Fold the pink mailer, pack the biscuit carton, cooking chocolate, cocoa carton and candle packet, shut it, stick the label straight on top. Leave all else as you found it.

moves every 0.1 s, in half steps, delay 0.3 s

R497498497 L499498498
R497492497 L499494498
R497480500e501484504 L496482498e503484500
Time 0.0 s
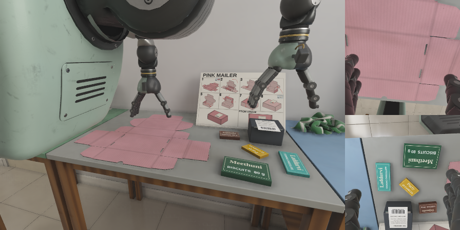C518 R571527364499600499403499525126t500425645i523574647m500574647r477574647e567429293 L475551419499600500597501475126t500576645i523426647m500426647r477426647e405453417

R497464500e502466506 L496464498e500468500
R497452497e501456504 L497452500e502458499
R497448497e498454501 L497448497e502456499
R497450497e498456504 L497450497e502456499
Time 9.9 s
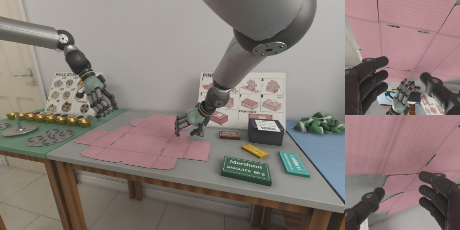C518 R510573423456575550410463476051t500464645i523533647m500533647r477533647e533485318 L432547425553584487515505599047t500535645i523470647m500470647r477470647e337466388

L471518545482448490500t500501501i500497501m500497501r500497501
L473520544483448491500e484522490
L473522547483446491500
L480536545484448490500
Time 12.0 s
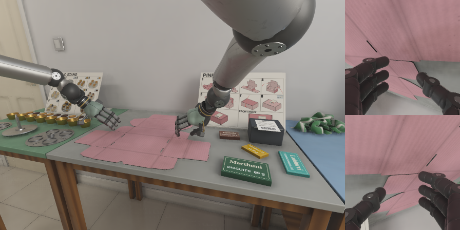C518 R511573423456575550410463476050t500465645i523533647m500533647r477533647e532485318 L424573448564575518438537569042t500531645i523471647m500471647r477471647e333489380

hold
hold
hold
hold
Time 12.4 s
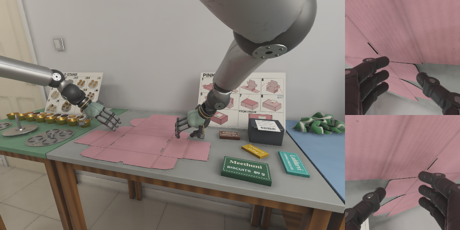C518 R511575422456575550410463476050t500465645i523533647m500533647r477533647e533486317 L425574447564575518438537569042t500531645i523471647m500471647r477471647e333490380

hold
L499496499
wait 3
R497500497 L500498497
R496500499 L501500499
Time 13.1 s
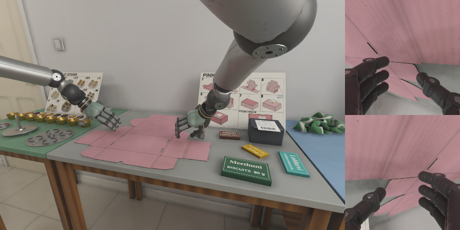C518 R511575422456575550410463476050t500465645i523533647m500533647r477533647e533486317 L425574447564575518438537569042t500531645i523471647m500471647r477471647e333490380

R497502500 L503502497
R497502500 L503504497
R497502500 L501502499
R497502500 L503502500
R497502500 L504502499
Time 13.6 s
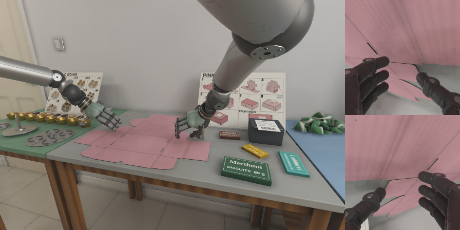C518 R510576422456575550410463476050t500465645i523533647m500533647r477533647e532486318 L426575447564575518438537569042t500531645i523471647m500471647r477471647e333490380

R497502500 L503502497
R496500499 L501502499
R496502499 L503502500
L504502499
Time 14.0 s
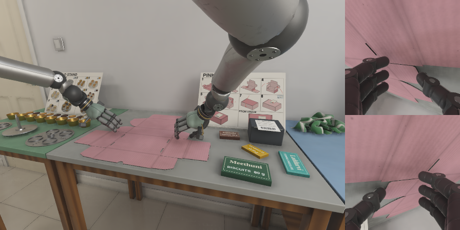C518 R510576423456575550410463476050t500465645i523533647m500533647r477533647e531486318 L426576448564575518438537569042t500531645i523471647m500471647r477471647e335490380

L503502497
R497502497 L501502499
L501504499
R496502499 L501504499
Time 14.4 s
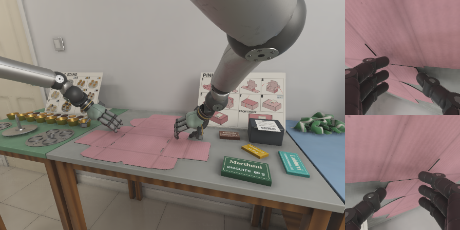C518 R509576423457575550410464476049t500466645i523533647m500533647r477533647e531487319 L427576448564575518438537569042t500531645i523471647m500471647r477471647e336491381

hold
hold
R499502499
Lt500502501
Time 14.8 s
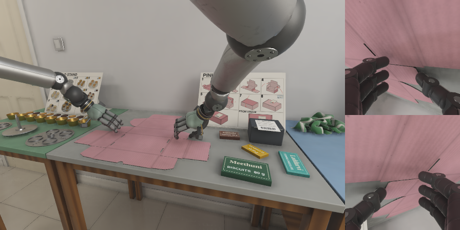C518 R509576423457575550410464476049t500466645i523533647m500533647r477533647e531487319 L427577448564575518438536569041t500530644i523471647m500471647r477471647e336491381

hold
R499502490 L496502490
R499504476499498501500t500498501 L486500477497500500500t500503501
R496504456 L478500460
R488502439 L476500445
R481504426 L476500428
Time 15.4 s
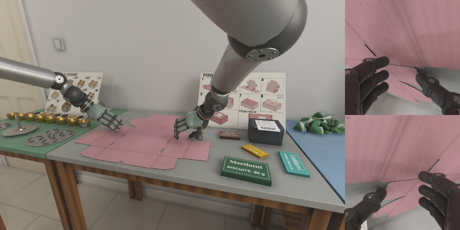C518 R509577422456575550410464476048t500466645i523533647m500533647r477533647e532487317 L426577446564575518438537569041t500530645i523471647m500471647r477471647e334491380

R476504416 L474500416
R474504411t500498500 L472502412
R474504408t500498500 L474502411
R474504414 L475500415
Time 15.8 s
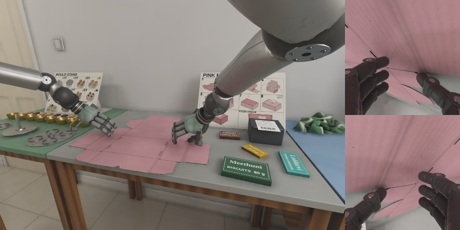C518 R506576410456575550410464476049t500466645i523533647m500533647r477533647e539487308 L422576435564575518437537569042t500531645i523471647m500471647r477471647e325491376

R478502424 L478500424e459490476
R482502439 L483500441
R486502458 L489500460
R493502476 L493500479t500499500
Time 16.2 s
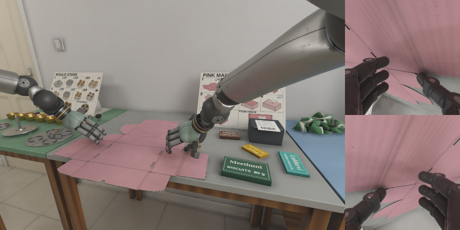C518 R501576390456575550410464476050t500465645i523533647m500533647r477533647e548486289 L416576415564575518437537569043t500532645i523471647m500471647r477471647e309490367

R497502489 L496500490
hold
hold
R493466496500496497500e507478504 L516472501503512508500t500501500i500498500m500498500r500498500
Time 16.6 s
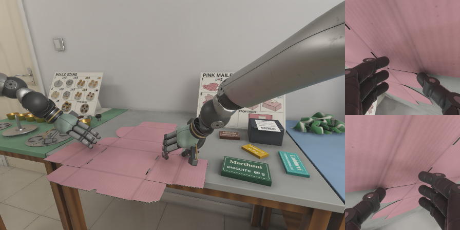C518 R499576384456575549410463476050t500465645i523533647m500533647r477533647e549485284 L414576409564575518437537568042t500531645i523471647m500471647r477471647e306489365

R484434490501488490500 L533446504506526517500t500505500i500495500m500495500r500495500
R469438474504478479500t500501500 L544454502507536524500t500507500i500494500m500494500r500494500
R451470450504470467500 L548482492507542530500t500505500i500495500m500495500r500495500
R444486440506466463500 L552492488508546531500
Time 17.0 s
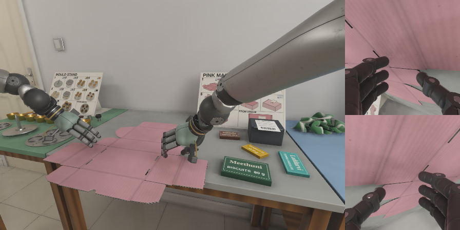C518 R498571384456576549410465473051t500464645i523533647m500533647r477533647e550483284 L416573410562577515441534573043t500531645i523470647m500470647r477470647e307489366

R442490439507466462500 L551494486508546531500
R441492437507466462500 L550496485508546531500
R441490437506464463500 L550496485508546531500
R440492436506464463500 L550496485511546531500
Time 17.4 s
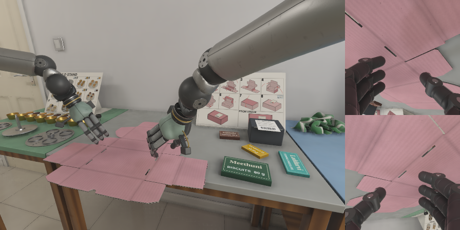C518 R487565372467584543414492449050t500465645i523533647m500533647r477533647e552478283 L428569407544590501465516592053t500536645i523465647m500465647r477465647e328484381

R440492436506466463500e486504548 L552496485511546531500
R441492437506466463500 L551498483508544531500
R439492439507466462500 L550504485508544531500e639470498
R439494436507466462500 L540532486508538525500e620490485
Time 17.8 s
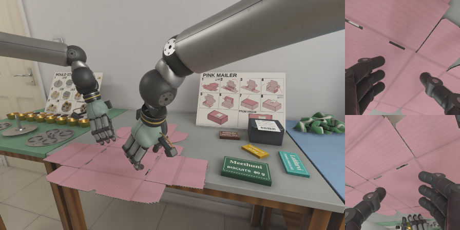C518 R476564359479589540429514431050t500465645i523533647m500533647r477533647e551478287 L437569405524597497494505600054t500536645i523465647m500465647r477465647e347480387

R442500442506468463500 L528554489507528518500e598512476
R455532460504476473500e422514609 L514550492504514510500
R470566479503486483500e450528549 L503530497
R486590489499494490500e490544490 L499518499
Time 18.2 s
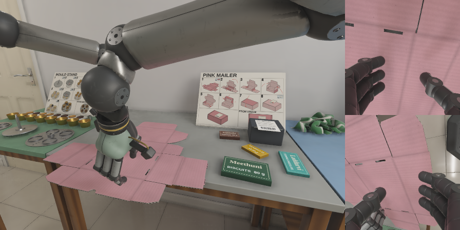C518 R464563345493590542457535417050t500465645i523533647m500533647r477533647e543481303 L446573402503600498524501597054t500536645i523465647m500465647r477465647e375475387

R497588497e510534465 L497518497500500500500t500501500
R507558516500500500500
R510522533 L497518497t500501500
R508502537 Lt500501500
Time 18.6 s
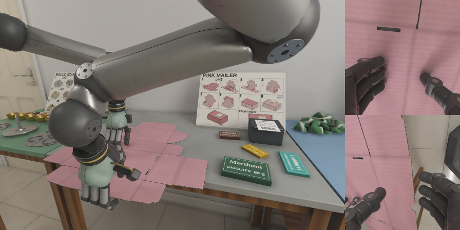C518 R459580341500590543470541414050t500465645i523533647m500533647r477533647e533489314 L448578402500600500527500596054t500536645i523465646m500465646r477465646e383478384

R507492533 Lt500502500
R506480523497500500500
R504466516493498501500
R501454516490498504500 Lt500502501r500499501
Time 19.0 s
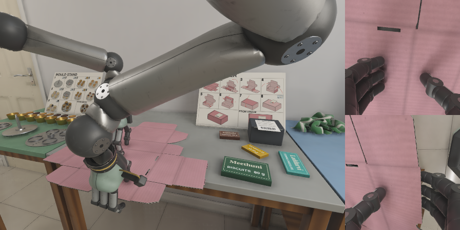C518 R460583347499590543470541414050t500465645i523533647m500533647r477533647e535488313 L448578402500600499527501596054t500536645i523465646m500465646r477465646e383478384

R504448518484500504500r500497500
R507448527482498504500r500495500 Lm500499501
R508450534479498504500 Lt500502501i500499501
R511454542479498504500r500494499
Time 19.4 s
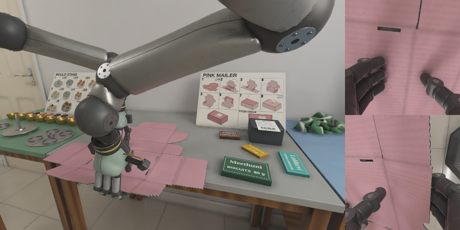C518 R461575351497593538470535411051t500465645i523533647m500534647r477537647e535484315 L448578402500600499527501596054t500537644i523465646m500465646r477465646e383478384

R512462550480498506500m500498500r500494499e498454518
R514474557480498506500m500497500r500493499e491468520 Lt500503501
R515482561480498506500e487478521
R514494557482500504500i500498500r500493499 Lr500498501
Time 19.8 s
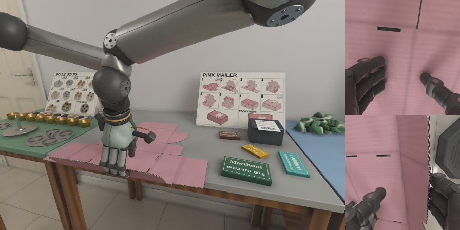C518 R463566358494597524471521407052t500465645i523534647m500535647r477536647e535475319 L448578402500600499527501596054t500537645i523465646m500465646r477465646e383478384

R512500558484500504500m500496499
R511508551486498506500i500497500
R510514544487498504500m500496499 Lm500498501
R510518535489500503500 Lr500498501
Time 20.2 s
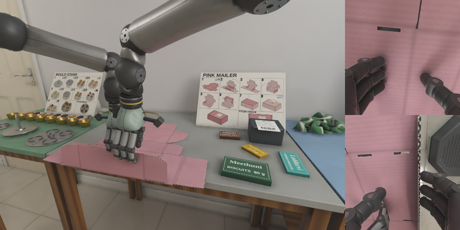C518 R467564371490599508472505404051t500465645i523535647m500534647r477533647e531470325 L448578402500600499527501596054t500537645i523465647m500465647r477465647e383478384

R507518527492500503500i500496499
R504510516i500495499 Lt500504500
R504502501r500499499
R521494468511502497500 Li500498501
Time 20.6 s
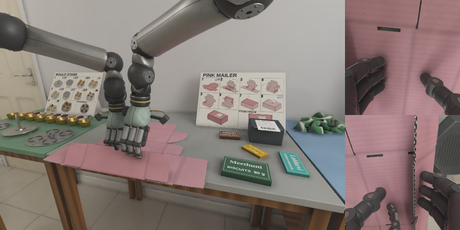C518 R469568378487599499473496404050t500465645i523535647m500533646r477530646e526471329 L448578402500600499527501596054t500537645i523465647m500465647r477465647e383478384

R543492435521502493500i500495500r500501500 Lr500497501
R564500417524502493500r500503501 Lt500504501
R577508418520502494500m500500501r500503501
R577514435511502497500i500498500m500501501r500503501
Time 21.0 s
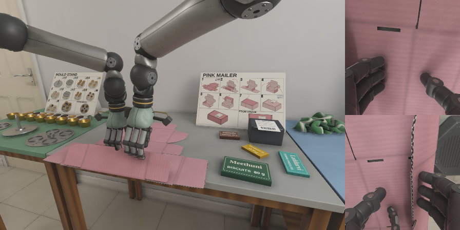C518 R474567372489599507472504404048t500465645i523532646m500531646r477529646e534470322 L448578402500600499527501596054t500537645i523465647m500465647r477465647e383478384

R569518459503500500500i500500499
R552514490499490501500i500502500m500501500
R537512517499480504500i500503500 Lm500497501
R515508544499470504500
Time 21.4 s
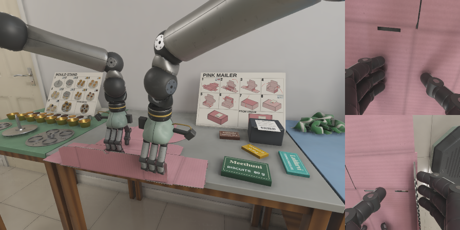C518 R490569358491598517472514405049t500465645i523530646m500532647r477534647e547471301 L448578402500600499527501596054t500537645i523465647m500465647r477465647e383478384

R497504562499460501500
R476502566499456501500r500497499 Lm500497500r500496500
R460504559497456503500r500496499
R449502545499458504500 Lr500496500
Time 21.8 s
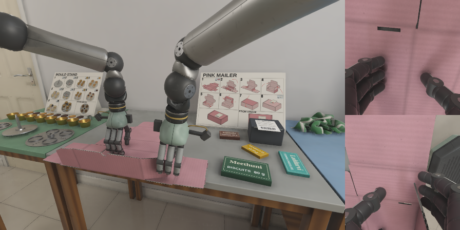C518 R495571364486598514489512401050t500465645i523532646m500533647r477536647e548471300 L448578402500600499527501596054t500537645i523465647m500465647r477465647e383478384

R442500532501462504500
R441502520501470504500r500497500
R445504510499476504500
R450508501499478504500
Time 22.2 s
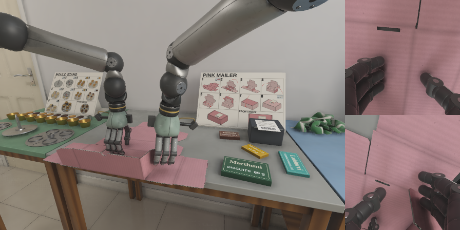C518 R486572375480598507521511403050t500465645i523532646m500533647r477533646e540471314 L448578402499600499527501596054t500537645i523464647m500464646r477464646e383478384

R458510497499482504500 Lt500505501
R475508497500490503500 Lm500497501r500497501
hold
hold
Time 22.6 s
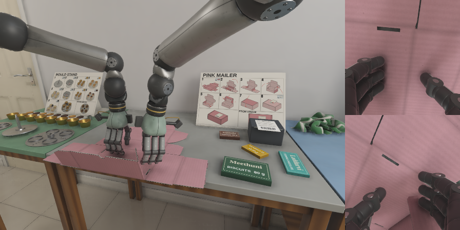C518 R474573377476597502539512409050t500465645i523532646m500533647r477532646e533472322 L448578402499600500527501596054t500537645i523464647m500464646r477464646e383478384

Rr500501500
Lr500498501
hold
hold
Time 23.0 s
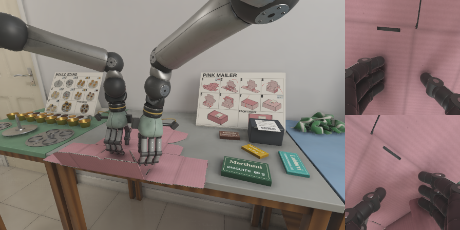C518 R472574377475597501542512410050t500465645i523532646m500533647r477531646e532473323 L448578402499600499527501596054t500537645i523465647m500465647r477464647e383478384

R499500501r500502501
hold
hold
hold
R534484514501516507500t500502500i500498500m500498500r500498500
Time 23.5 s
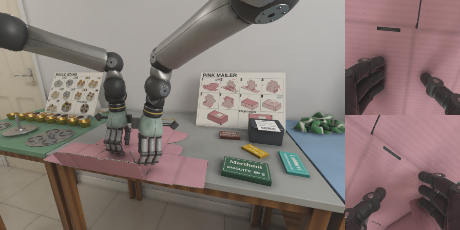C518 R472574377475597502541512410050t500465645i523532646m500533647r477532646e532473323 L448578402500600499527501596054t500537645i523465647m500465647r477464647e383478384

R568468526503532514500t500503499i500499500 L496516496i500498500
R576468526506542520500t500509498i500496500m500495499r500495499 L496506496
R565476520507548521500t500515496i500493499m500492498r500492498 L494494491
R559480517506552523500t500500501i500499500m500500499r500499500 L489482469508500497500i500499500r500498500
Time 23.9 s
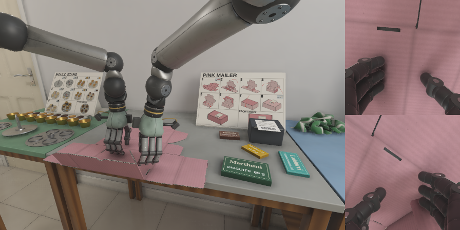C518 R477572379472596504533514407048t500466645i523532646m500532647r477533647e537472318 L448578402500600499527501596055t500537645i523465647m500465647r477464647e383478384

R552478516504552524500t500496501m500502500e531506438 L482472442520500494500t500501500m500500499r500500499
R548480517503550525500t500493502m500504501e523506449 L475474426528500492500t500492499i500504500m500504499r500505499
R545484520498550527500r500502500 L476484422533500490500t500499499i500501500m500502499r500502500e472490508
R541490521490548530500 L481500426530500490500t500499499i500501500m500501500r500501500e500488503
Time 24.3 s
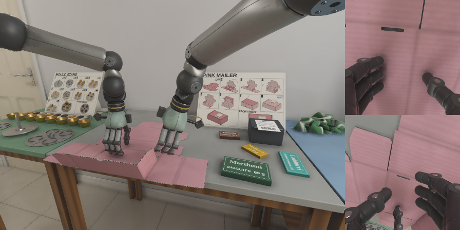C518 R492567385461590520495519402036t500473644i523528646m500527646r477528646e546473303 L447576398501600504527496596061t500541646i523463647m500462647r477463647e376477386

R537490526487544532500 L483510441525500492500t500500499r500499500e511502497
R532492527483542534500 L489514463516500496500t500499500
R527494527481540535500 L493514487
R521494527480536537500 L497512497
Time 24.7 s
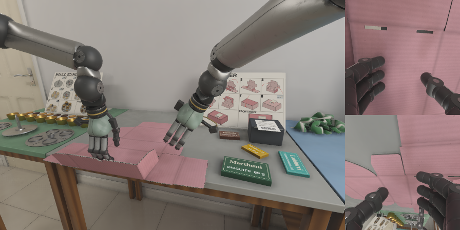C518 R500564389454583531460512409044t500469645i523530646m500530646r477530647e548475297 L442574384507597524526475593056t500538645i523465647m500464646r477465647e373475387

R521494527477536537500 L496512499
R521494527477536537500 L497510500
R520496528477534537500
R520496528476534538500 Li500498500
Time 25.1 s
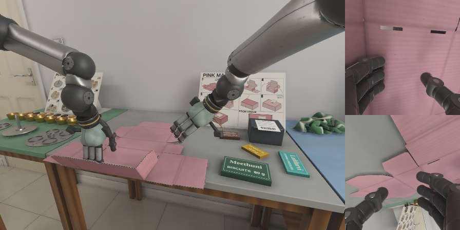C518 R507562396441573536433481428044t500468645i523530646m500530646r477530647e545480300 L441576379509595531526468591054t500537645i523466646m500465646r477465646e374477387

R518496527477534537500
R518496524477536537500
R520494526477536537500 Lr500498501
R518496527479534538500
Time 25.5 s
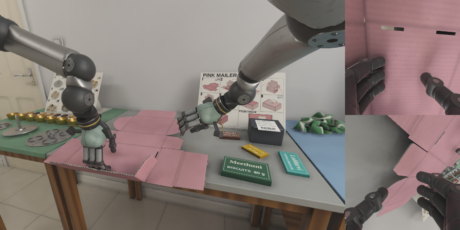C518 R512561402433563540427453451044t500468645i523530646m500530646r477530647e542483304 L441577379509595530526468591054t500537645i523466646m500465646r477465646e374477386

R518496527479534538500 Li500498501m500499501
R517496526477536537500
R515496527477536537500
R515500530477534537500 Lm500499500r500498500
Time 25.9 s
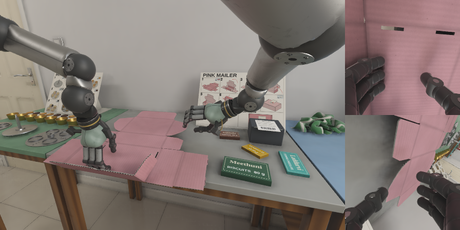C518 R517560409428549549437424484044t500468645i523530646m500530646r477530647e535489311 L441577379509595530526468591054t500537645i523465646m500465646r477465646e374477387

R514502534479532535500
R506508531486524523500e460506539
R498512524493512510500e466508528 Li500499500r500498500
R497514517497506506500e463508531
